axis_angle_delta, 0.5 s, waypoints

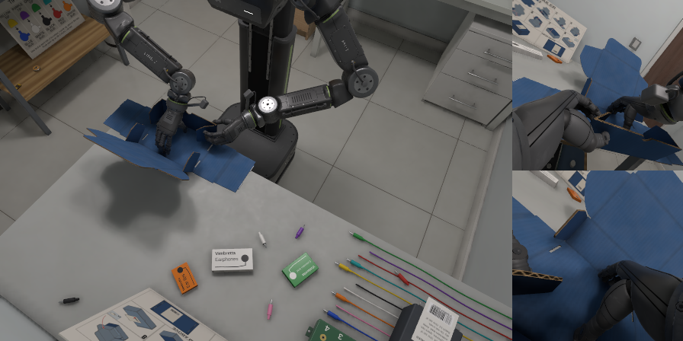R 484 -2 813, 3 0 -100, 100 2 3, 81, tips 13 -10 102, 18 89 104, 4 89 105, -11 90 102, -23 88 86. L 407 81 853, 24 -92 -30, -97 -26 0, 25, tips 13 -24 103, 17 -59 105, 3 -62 105, -11 -58 102, -23 -60 92. Base. Camera 919 529 1740, -44 -23 -86, -51 86 3

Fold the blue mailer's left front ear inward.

right position: -0.3 0.1 -1.2; rotation: 0.10 0.93 0.35 2.0; gripper: 7.2; thumb: 0.0 0.4 0.1; index: 0.0 0.0 0.1; middle: 0.3 -1.7 0.3; ring: 0.0 0.0 0.0; little: 0.0 0.0 0.0
left position: -0.3 -0.9 -0.4; rotation: 0.00 0.00 -1.00 6.5; gripper: 1.1; thumb: 0.0 -0.9 -0.2; index: 0.0 0.7 -0.1; middle: 0.0 0.4 0.0; ring: 0.0 0.3 0.0; little: 0.0 0.3 0.0
base: 0.0 0.0 0.0
